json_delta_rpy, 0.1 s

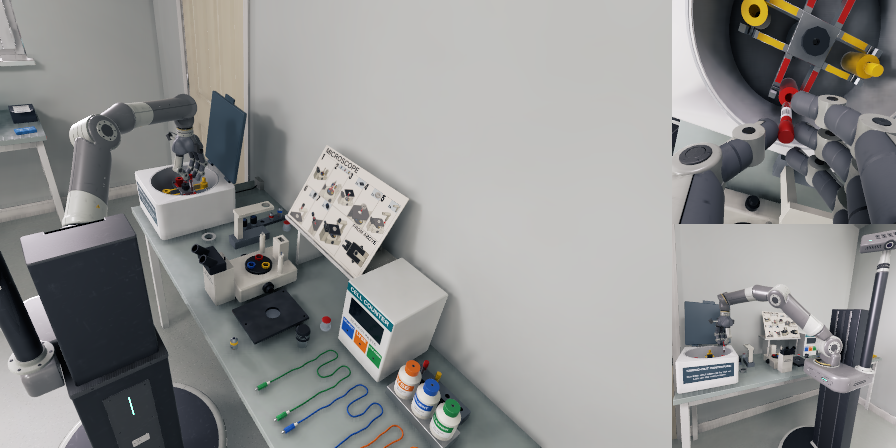R 555 -460 1027, 1 -1 -100, 34 -94 2, 12, tips 0 -17 176, 30 15 177, 0 19 178, -30 14 178. Base. Camera -908 43 1844, 61 -56 -56, -61 -78 12

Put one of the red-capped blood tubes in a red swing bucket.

{"arm": {"position": {"x": 1.2, "y": -1.6, "z": -1.1}, "rotation": {"roll": 0.4, "pitch": 0.3, "yaw": 0.0}, "grip": 0.06}}
